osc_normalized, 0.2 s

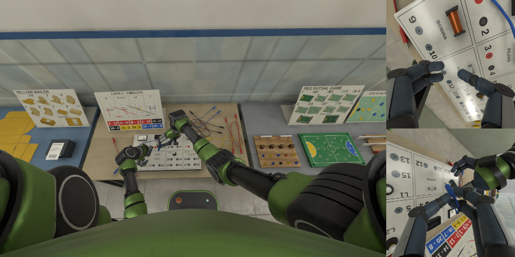R 428 197 159, -39 71 -59, -9 61 79, 0, tips 0 -7 143, 12 13 147, -12 1 143. L 370 288 88, 0 0 -100, 89 -46 0, 23, tips 0 21 130, 12 -19 131, -12 -19 131. Base. Head 0 62. Camera 96 1 1004, 47 0 -88, 0 -100 0

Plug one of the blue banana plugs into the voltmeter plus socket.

[0.000, 0.000, 0.000, 0.000, 0.000, 0.000, 1.00, 0.000, 0.000, 0.000, 0.000, 0.000, 0.000, 0.000, 0.000, 0.000, 0.000, 0.000, 0.000, 0.000, 0.000, 0.000, 0.64, 0.000, 0.000, 0.000, 0.000, 0.000, 0.000, 0.000, 0.000, 0.000, 0.000, 0.000, 0.000, 0.000, 0.000]
